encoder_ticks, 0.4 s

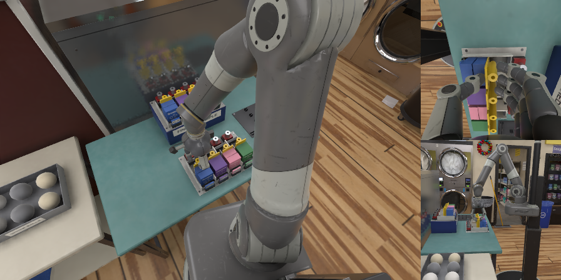R joints 16 21 32 136 -30 34 13, 404 85 975, -3 0 -100, 98 20 -3, 25, tips 0 -24 176, 30 20 177, 0 24 179, -30 20 177. Torso joints 847. Base. Head -14 56. Camera 9 139 1704, 54 -14 -83, -25 -97 0
2228,2284,2407,3599,1707,2434,2192,25,0,-24,176,30,20,177,0,24,179,-30,20,177,847,0,0,2048,1884,2685

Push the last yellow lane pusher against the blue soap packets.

2263,2237,2443,3598,1748,2481,2132,44,0,-37,176,30,33,178,0,36,179,-30,34,178,847,0,0,2048,1884,2685
